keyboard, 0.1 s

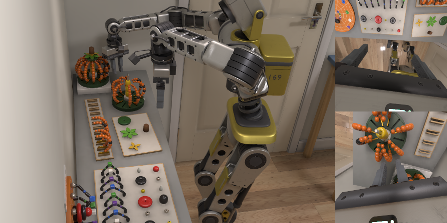R -179 1019 1672, 9 99 -11, -78 0 -62, 23. L 13 752 1106, 0 100 0, -2 0 100, 110. Base. Camera 1160, 3 60 80, 100 -5 0

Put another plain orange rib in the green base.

R> a1 r11 s14 e6
